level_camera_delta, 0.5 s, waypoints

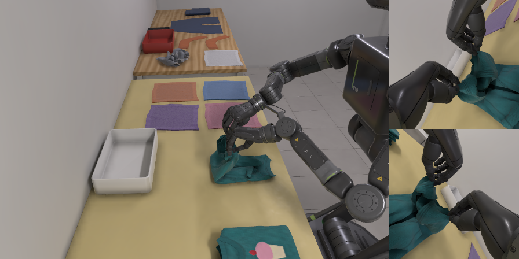R 117 685 1060, -50 87 0, -71 -41 -58, 0, tips 15 49 122, 22 55 127, 5 48 124, -13 47 122, -27 49 109. L 119 685 939, -50 87 -1, 73 41 -54, 0, tips 18 -48 121, 25 -59 127, 5 -51 125, -12 -47 122, -28 -49 109. Base. Camera 823, -1 53 85, 100 3 0

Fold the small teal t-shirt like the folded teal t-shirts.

R506502502500500509501t505530481i497474488m499492495r500500500l500500500 L506502499500500509500t502475485i494526488m499508495r500500500l500500500 B500500500
